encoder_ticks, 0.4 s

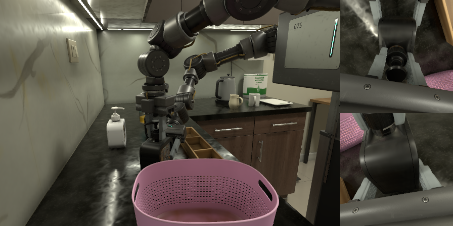R joints 74 24 -119 84 12 -2 -100, 618 5 48, 41 81 -42, 89 -46 -1, 64. L joints 102 -10 -132 54 -58 34 -149, 633 31 126, 0 0 -100, -78 63 0, 33. Torso joints 802. Camera 651 585 331, -11 -96 -25, -99 12 -3
2888,2315,689,3001,2186,2021,906,64,3205,1931,547,2660,1384,2438,349,33,802

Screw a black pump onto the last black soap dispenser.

2888,2316,688,3002,2189,2018,903,54,3204,1926,542,2655,1382,2444,347,86,802
